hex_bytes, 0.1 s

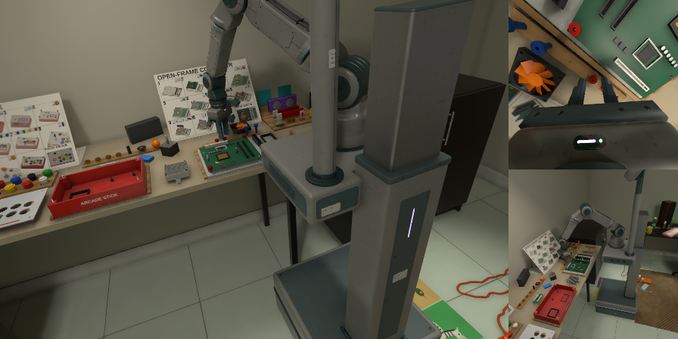R -182 505 1122, 0 100 1, -44 0 -90, 30. Base. Camera 544, -6 52 85, 99 11 0

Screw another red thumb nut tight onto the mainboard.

7FF80181D800800800BA2800800800
